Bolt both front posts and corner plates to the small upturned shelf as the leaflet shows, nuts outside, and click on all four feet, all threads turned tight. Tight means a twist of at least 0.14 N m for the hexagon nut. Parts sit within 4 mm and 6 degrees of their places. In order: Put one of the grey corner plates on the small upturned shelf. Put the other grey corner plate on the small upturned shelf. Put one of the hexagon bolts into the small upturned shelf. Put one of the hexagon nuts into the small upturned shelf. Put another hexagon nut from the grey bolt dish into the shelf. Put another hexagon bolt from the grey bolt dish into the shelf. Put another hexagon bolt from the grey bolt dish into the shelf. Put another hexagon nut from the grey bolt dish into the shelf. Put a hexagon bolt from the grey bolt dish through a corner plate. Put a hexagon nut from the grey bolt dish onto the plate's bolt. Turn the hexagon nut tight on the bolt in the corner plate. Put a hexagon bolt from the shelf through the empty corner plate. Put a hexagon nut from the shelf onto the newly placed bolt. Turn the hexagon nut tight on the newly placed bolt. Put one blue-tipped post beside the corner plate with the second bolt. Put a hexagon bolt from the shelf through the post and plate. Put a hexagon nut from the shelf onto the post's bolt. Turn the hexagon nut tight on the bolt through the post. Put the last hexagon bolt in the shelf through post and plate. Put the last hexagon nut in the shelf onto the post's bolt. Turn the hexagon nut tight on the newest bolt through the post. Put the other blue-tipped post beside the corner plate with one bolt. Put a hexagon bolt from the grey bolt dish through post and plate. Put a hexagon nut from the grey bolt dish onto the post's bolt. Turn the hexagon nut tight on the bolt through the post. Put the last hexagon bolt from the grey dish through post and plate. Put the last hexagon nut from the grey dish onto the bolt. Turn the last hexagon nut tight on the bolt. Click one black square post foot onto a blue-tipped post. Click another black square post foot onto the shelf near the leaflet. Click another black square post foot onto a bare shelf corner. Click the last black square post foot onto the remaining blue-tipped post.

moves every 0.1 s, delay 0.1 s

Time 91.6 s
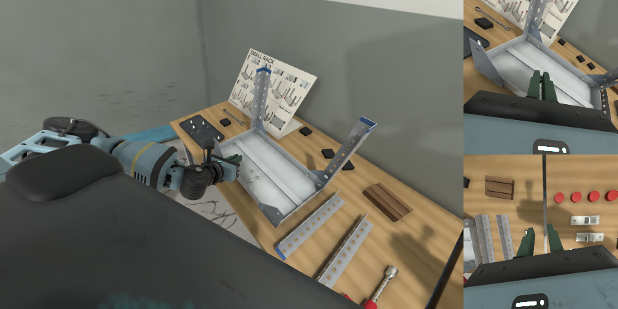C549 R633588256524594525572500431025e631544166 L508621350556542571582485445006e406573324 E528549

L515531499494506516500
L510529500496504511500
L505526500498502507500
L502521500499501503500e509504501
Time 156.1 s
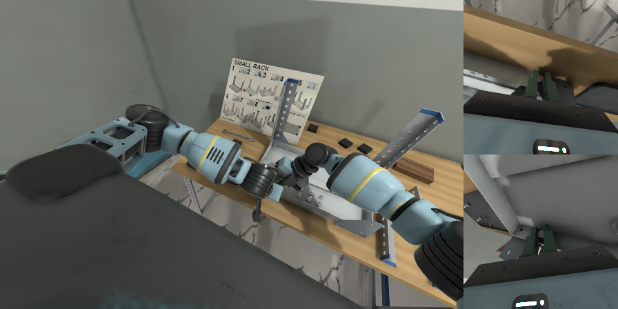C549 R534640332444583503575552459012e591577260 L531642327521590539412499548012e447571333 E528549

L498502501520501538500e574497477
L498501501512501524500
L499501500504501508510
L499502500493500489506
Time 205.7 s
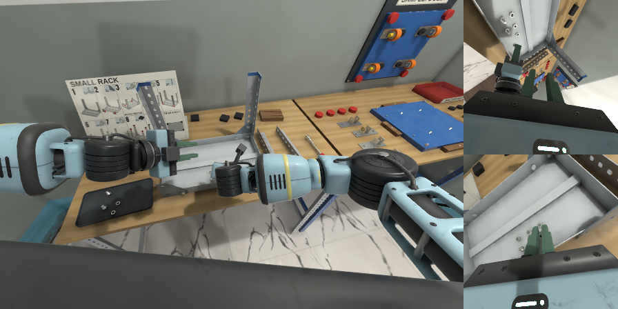C549 R498630346496570571597520486006e574573295 L474594336559554560498426567023e372540280 E505549

R511479488508504532500 L543534495492508500500
R512478486507503534500 L533534497494498498500
R510479487506502536500 L525528503496492496500
R507480491505500536500 L521518509498491496500
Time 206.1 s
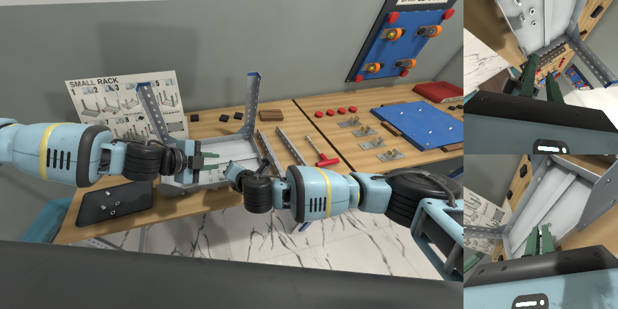C549 R502621341472554580576563485006e593580286 L489607334564560548505434575023e384545293 E505549

R502485497503498534500 L512510508499494498500
R499489502501498530500
R498495503500498518500 L500500501500499500500
R498499501501499507500
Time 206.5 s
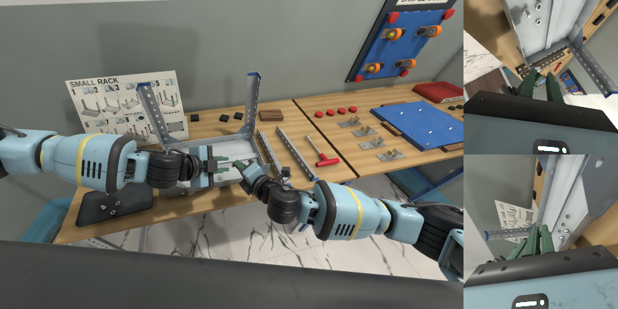C549 R503614339450530581537592488006e605590273 L495612336562558553496435576023e390553297 E505549

R499500500
hold
L500501500
L502505503
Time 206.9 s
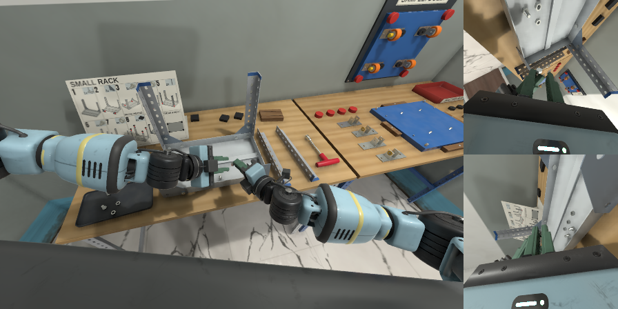C549 R503613339448526581531594490006e606592271 L496612337561558553496435576023e390553297 E505549

L504509506
L505510507501501500500
L505509506
L505507505
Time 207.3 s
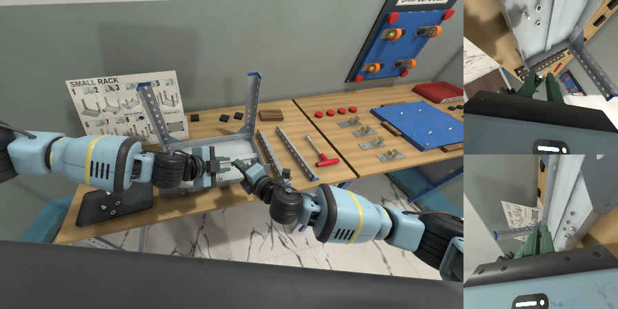C549 R503613339448526581531594489006e606592271 L497615338562558553496435576023e392555298 E505549

L505504505
L503503503
hold
L500500500
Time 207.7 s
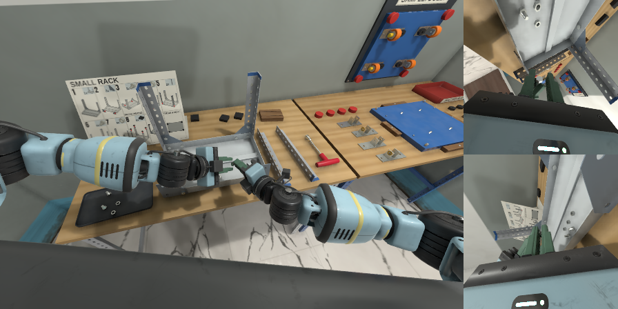C549 R503613339448526581531594489006e606592271 L499618340562558553497435576023e394557299 E505549

hold
L500500500500500500478
hold
hold
hold
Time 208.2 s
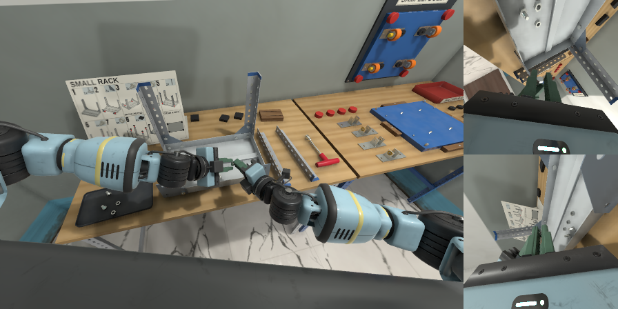C549 R503613339448526581531594489006e606592271 L499618340562558553497435576013e394557299 E505549

hold
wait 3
R500500500500500500513
hold
hold
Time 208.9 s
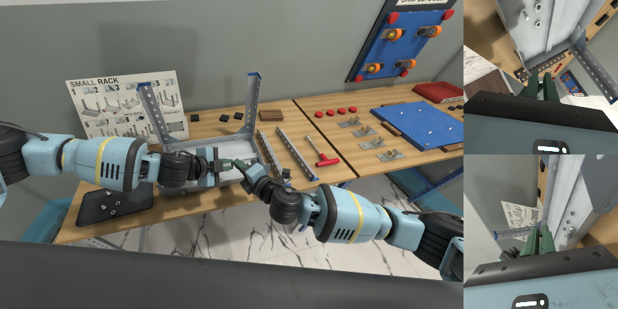C549 R503613339448526581531594489015e606592271 L499618340562558553497435576012e394557299 E505549

hold
R505498496500500500503
R514494489500501499500
R517492489504504493500
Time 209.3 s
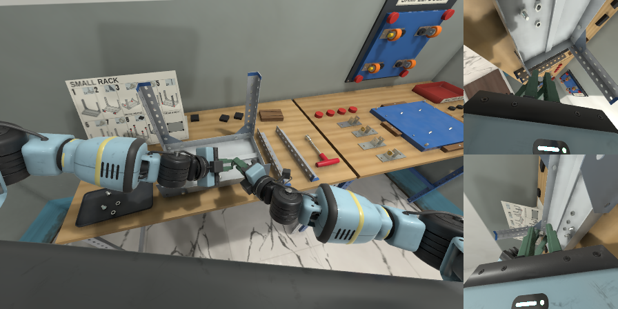C549 R504613339448526581531594489022e607591271 L499618340562558553497435576012e395557299 E505549

R513493495511508484500e497497505
R499498504512507475500 L496494500
R481505510506503468500 L488484499500499501500
R472512514499498466500 L483477499
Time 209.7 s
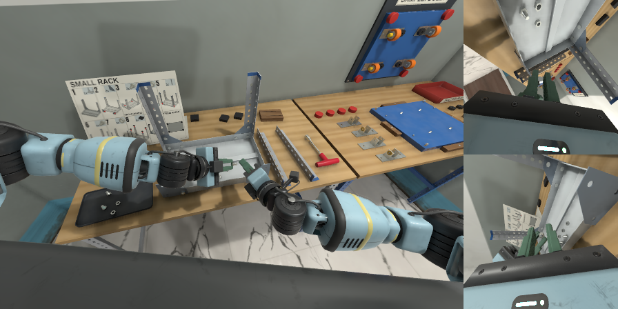C549 R508611337460527588551586497022e606590273 L498617340562558553497435576012e394556299 E505549

R472518515494494466500 L481475498500499501500e485475492
R475527515489490466500 L488468497502501499500e485475491
R482527517488488467500 L484473499501499500500
R489526518489488471500 L483475499
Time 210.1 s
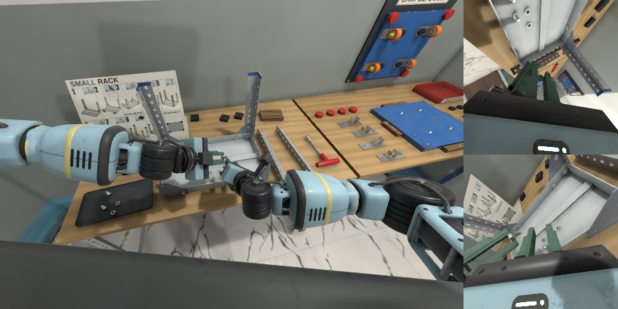C549 R497618343473548583586551499022e589581288 L491606339560559554496434575012e388546296 E505549

R494526517490489475500 L482475498500499500500
R498526517490489477500 L481473498501499501500
R501527518490489478500 L480471498501499502500
R503522515492492484500 L477465498501498502500
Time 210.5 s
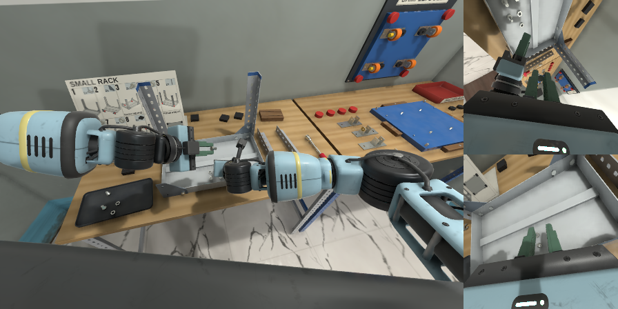C549 R494629350483569571599514510022e576571295 L483595339558559556495434575012e380538289 E505549

R502511507496496492500 L472456497501498502500e480468470
L469449496501498502500e480464464
Re500499500 L469446496501498503500e480476463
L470445496501498504500e481491466
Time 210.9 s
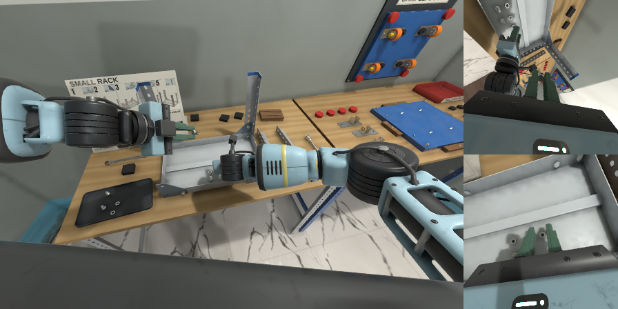C549 R495635354489576564599499517022e571569297 L471577338555559558495432573012e372525277 E505549

L473446496500498504500e483499472
L483454495501503504500e492499483
L500473494500511506500
L514501496500517507500
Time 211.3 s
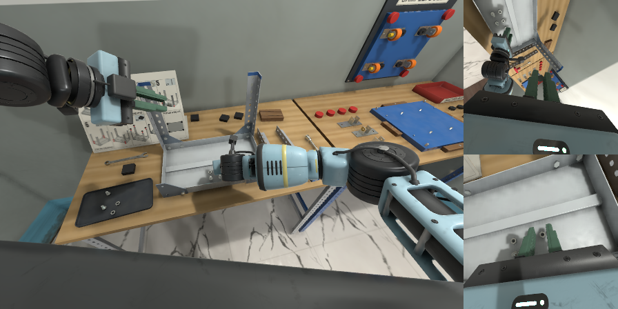C549 R495635354489576565599500517022e571569297 L461554335552562559499431573012e365523265 E505549

L522532499499520505500
L521553501498520503500
L516557501499518501500e508516520
L510554501499516500500e507517517
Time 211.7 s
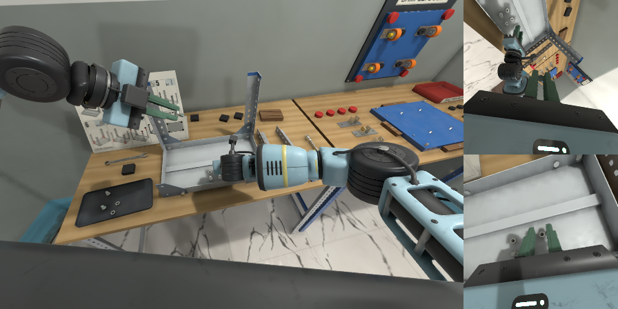C549 R495635354489576565599500517022e571569297 L468565334561567542524433571012e368524272 E505549

L506550501499514501500e507518516
L503547502500512501500e506520514
L501544502500511500500e504521511
L499534501500508500500
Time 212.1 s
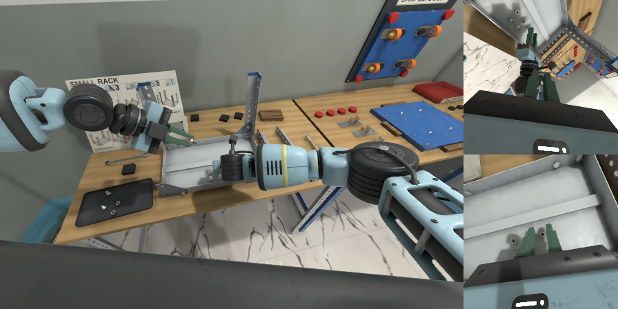C549 R495635354489576565599500517022e571569297 L471587335568568528539435565012e371532279 E505549

L499515501500504500500
L500503500
hold
hold
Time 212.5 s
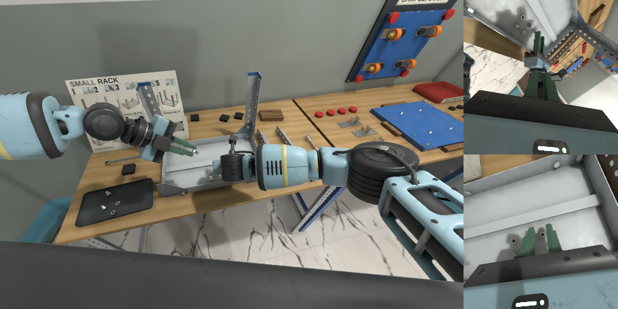C549 R495635354489576565599500517022e571569297 L471596335570568522544435562012e372537281 E505549

hold
R499508500
R499515500
R499516500
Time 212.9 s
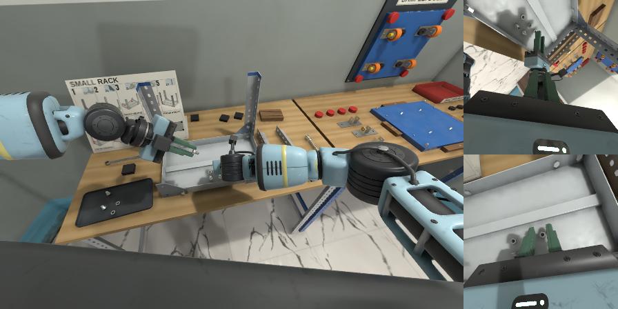C549 R495636354489576565599500517022e571570297 L471596335570568522544435562012e372537281 E505549

R500512501
R500507500
hold
R499500499
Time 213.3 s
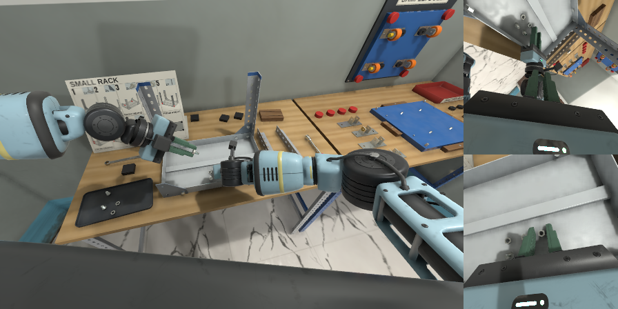C549 R495642355489576565599500517022e569573296 L471596335570568522544435562012e372537281 E505549

R500500500500500501478
R500500500
hold
hold
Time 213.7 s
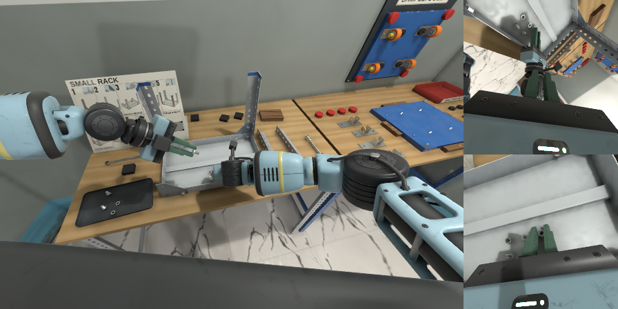C549 R495642355489575565599501517012e570573296 L471596335570568522544435562012e372537281 E505549

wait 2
Le500503500
Le498511499
Le497517498
Le496519497
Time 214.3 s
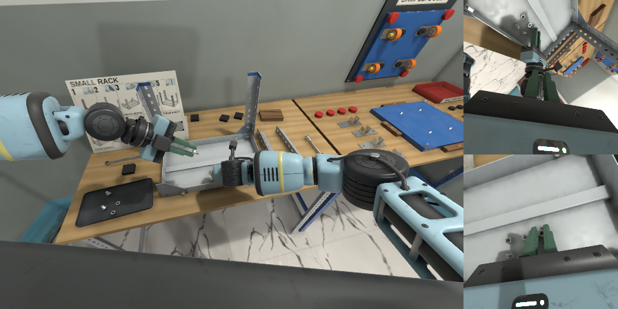C549 R494642355489575565599501517012e569573296 L471595335570568522544435562012e372539281 E505549

Le497518497
L500500500e499518498
R500500500 Le498517497
Le499517498
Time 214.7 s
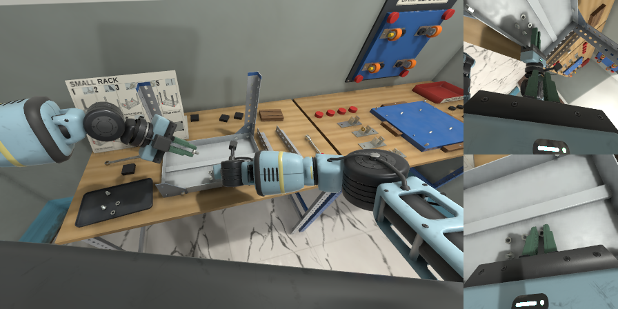C549 R495642355489575565599501517012e570573296 L471596335570568522544435562012e371547280 E505549

Le500519498
Le500518497
Le500517497
L500500500e501518498
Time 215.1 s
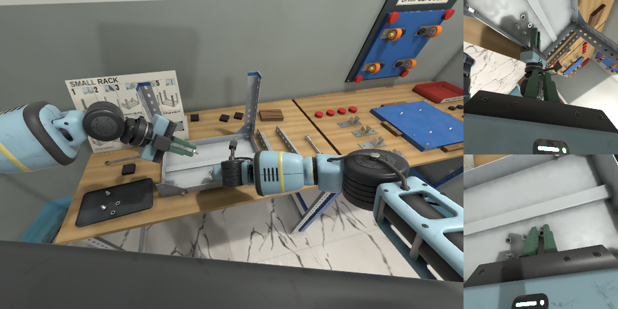C549 R495642355489575565599501517012e570573296 L471596335570568522544435562012e370554278 E505549

L500500500e501516498
Le501508499
hold
hold
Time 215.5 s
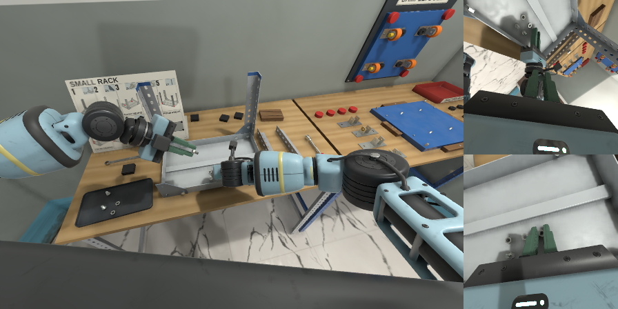C549 R495641354489575565599501517012e570573295 L471596335570568522544435562012e371560278 E505549

L500500500
hold
R501495502499501501500
R504483505497503503500
R509472511492508507500
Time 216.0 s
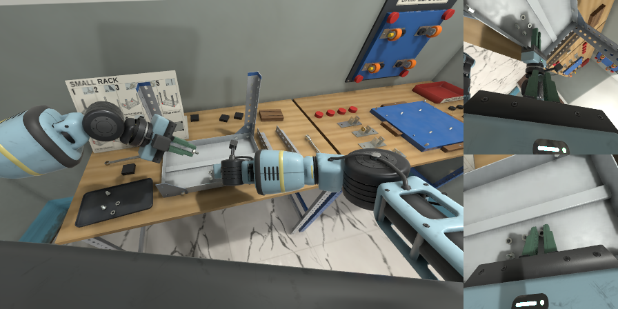C549 R495640355488576564599502516012e570573296 L471595335570568522544435562012e371560278 E505549

R517468517485515514500
R521469517481521518500e517483502
R520474508479526519500
R517480497479529517500
